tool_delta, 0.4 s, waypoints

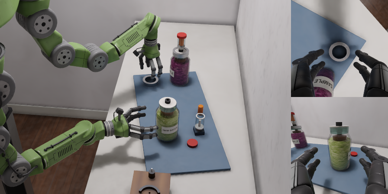R 10 1030 1174, 93 7 35, 35 -1 -94, 110, tips 18 -63 147, 18 63 147, -18 63 147, -18 -63 147. L 21 1061 1575, 0 100 0, -51 0 86, 79, tips 18 48 147, 18 -48 147, -18 -48 147, -18 48 147. Base. Camera 1143, 0 61 79, 100 0 0

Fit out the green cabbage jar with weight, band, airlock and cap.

R490502562500501501501i500500500m500500500r500500500 L497500551500500500501t500500500i500500500m500500500r500501500 B500500500
